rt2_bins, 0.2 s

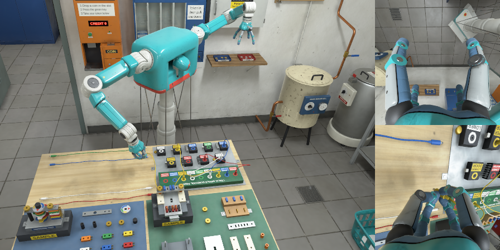R 251 -528 116, 12 28 -95, 99 6 14, 2, tips 0 -3 120, 13 0 121, 0 13 121, -5 0 123. L 327 425 533, 0 0 -100, 0 -100 0, 126, tips 0 73 123, 73 0 123, 0 -73 123, -73 0 123. Base. Camera 1132 -1393 1267, -45 66 -60, 81 59 4

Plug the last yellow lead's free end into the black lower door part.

0 155 158 125 159 95 138 255 128 124 134 133 128 136 128 133 136 124 128 138 128 128 128 128 128 128 0 128 128 128 128 128 128 128 128 128 128 128 128 128 128 128
